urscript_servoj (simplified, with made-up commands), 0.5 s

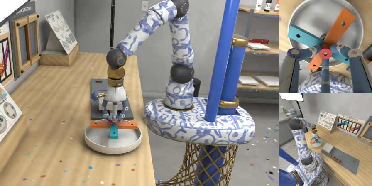R joints -58 19 -22 115 10 48 118, 369 255 956, -1 0 -100, 4 -100 0, 25, tips 0 -20 145, 18 10 145, -18 10 145. Torso joints 530. Base. Camera 357 1231 1475, -8 -92 -38, -100 5 8
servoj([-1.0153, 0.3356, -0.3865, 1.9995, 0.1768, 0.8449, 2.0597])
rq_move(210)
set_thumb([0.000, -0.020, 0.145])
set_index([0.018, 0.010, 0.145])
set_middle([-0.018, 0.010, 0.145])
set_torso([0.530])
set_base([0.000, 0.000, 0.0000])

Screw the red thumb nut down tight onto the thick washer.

servoj([-1.1248, 0.3528, -0.5176, 2.0005, 0.2387, 0.8527, 2.7077])
rq_move(205)
set_thumb([0.000, -0.022, 0.145])
set_index([0.020, 0.011, 0.145])
set_middle([-0.018, 0.011, 0.145])
